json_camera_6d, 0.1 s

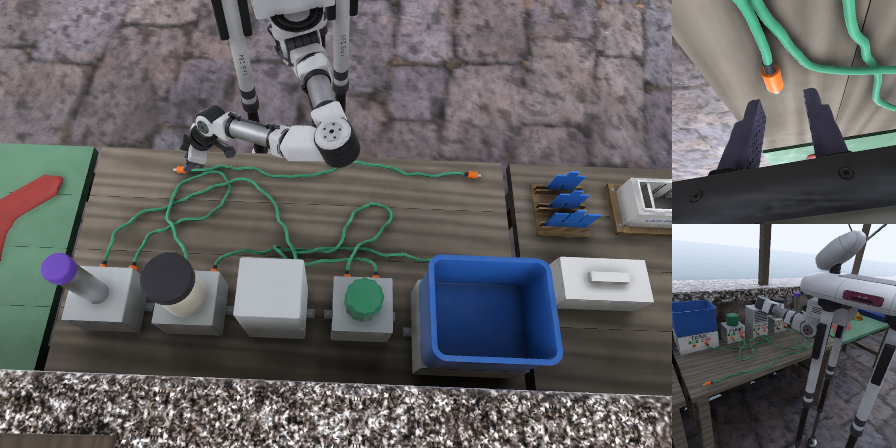R -432 -182 1447, -51 37 78, 4 91 -41, 34. Base. Camera 2139, 2 -40 -92
{"arm": {"position": [-0.432, -0.182, 1.447], "rotation": [0.860, 0.172, 0.481, 0.045, 0.913, -0.406], "gripper": 0.034}, "base": [0.000, 0.000, 0.000]}

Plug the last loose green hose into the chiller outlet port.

{"arm": {"position": [-0.438, -0.189, 1.455], "rotation": [0.861, 0.197, 0.469, 0.012, 0.914, -0.405], "gripper": 0.034}, "base": [0.000, 0.000, 0.000]}
